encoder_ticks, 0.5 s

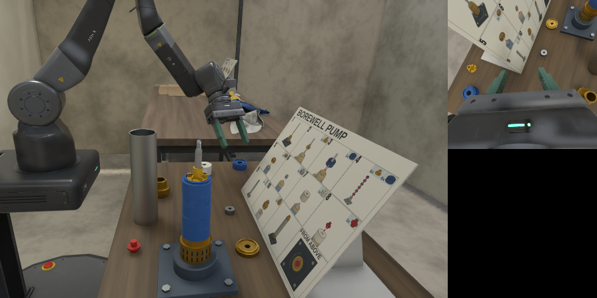R joints -12 41 101 -60 47 -56, 591 -61 872, 27 -59 -76, -91 -42 0, 68. Torso joints 387. Base. Camera 406 -839 1129, 18 92 -33, 98 -17 6
1908,2519,3192,1363,2577,1410,68,387,0,0,2048

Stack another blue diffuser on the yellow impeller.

1820,2593,3170,1239,2485,1434,68,387,0,0,2048
